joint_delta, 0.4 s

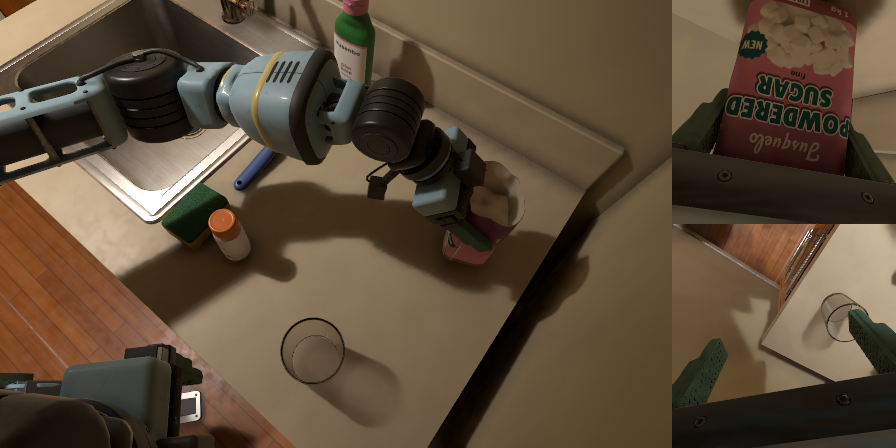R joints 144 16 -90 91 -60 97 -103, 432 -23 268, 0 0 -100, 0 100 0, 110. L joints 103 31 -68 61 69 -52 6, 780 231 111, 68 -28 -68, 37 93 -1, 86. Torso joints 432. Camera 547 -14 611, 5 45 -89, 99 -11 0

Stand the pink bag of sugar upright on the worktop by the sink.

R500502500503501499502500 L502463510373488529473497
